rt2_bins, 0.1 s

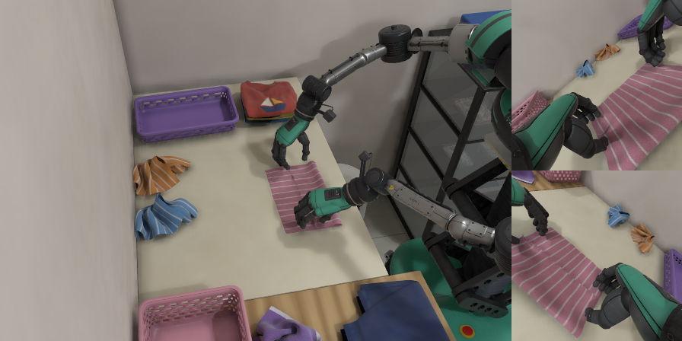R 602 -219 803, -19 10 -98, 97 20 -16, 41, tips 15 19 124, 21 75 125, 4 75 125, -13 76 122, -28 78 109. L 609 -14 790, 19 -12 -98, -95 23 -21, 39, tips 15 -20 124, 21 -74 125, 4 -74 125, -13 -75 122, -28 -76 110. Base. Camera 926 780 1772, -15 -70 -69, -98 20 0

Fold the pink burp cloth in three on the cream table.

0 127 128 128 127 127 128 144 128 127 128 128 128 128 128 128 128 128 128 128 128 128 128 131 128 128 128 128 128 151 128 128 128 128 128 128 128 128 128 128 128 128 128 128 128 128 128 128
